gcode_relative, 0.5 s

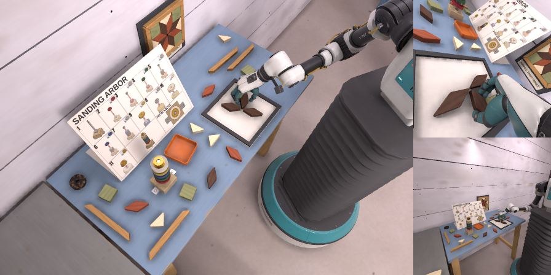R 352 -352 27, 0 0 -100, 96 -28 0, 39, tips 16 20 125, 24 74 125, 6 74 125, -10 42 64, -22 40 58. Base. Camera 810 260 1051, -21 -43 -88, -92 38 3

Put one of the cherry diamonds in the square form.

G91 G1 X14.2 Y-13.3 Z34.9 A0.1 B-0.1 C-3.3 S47.1
M100 (thumb) -0.8 -3.8 0.0
M100 (index) 0.1 4.1 0.0
M100 (middle) 0.0 3.9 0.0
M100 (ring) 0.1 -1.7 1.9
M100 (little) 0.4 -0.9 1.5
